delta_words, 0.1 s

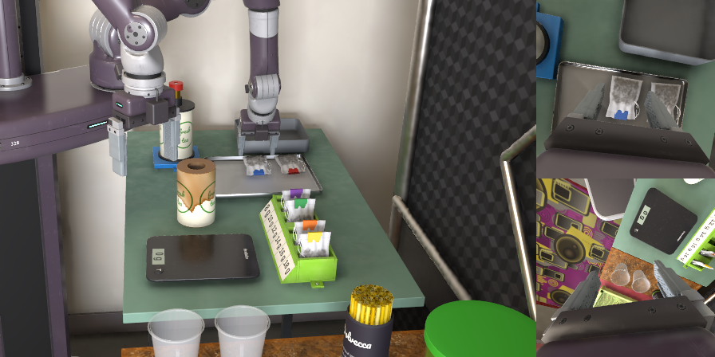R -183 512 1152, 0 100 0, 72 0 69, 94. L 5 738 1760, -6 90 42, 99 -1 15, 71. Base. Camera 793, 2 42 91, 100 -5 0

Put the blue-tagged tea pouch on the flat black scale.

R right 0 L right 1 down 20 away 6 tipaway 0 B500500500
